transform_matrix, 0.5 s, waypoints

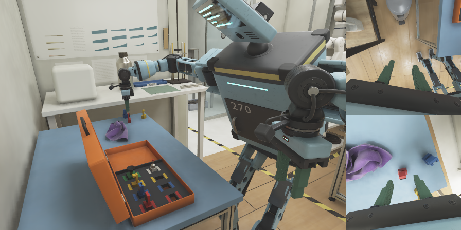R 325 -713 893, -1 -1 -100, -42 -91 1, 50. L 421 302 998, 0 0 -100, -50 -87 0, 44. Base. Camera 832 462 1293, -55 -76 -34, -80 59 -3
right matrix: 0.908 -0.418 -0.008 0.325 -0.418 -0.908 -0.009 -0.713 -0.003 0.011 -1.000 0.893; gripper: 0.050
left matrix: 0.866 -0.500 0.002 0.421 -0.500 -0.866 0.000 0.302 0.002 -0.001 -1.000 0.998; gripper: 0.044
base: 0.000 0.000 0.000

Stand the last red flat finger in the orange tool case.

right matrix: 0.897 -0.441 -0.008 0.324 -0.442 -0.897 -0.009 -0.709 -0.003 0.012 -1.000 0.830
left matrix: 0.866 -0.500 0.002 0.421 -0.500 -0.866 0.001 0.302 0.002 -0.002 -1.000 0.998
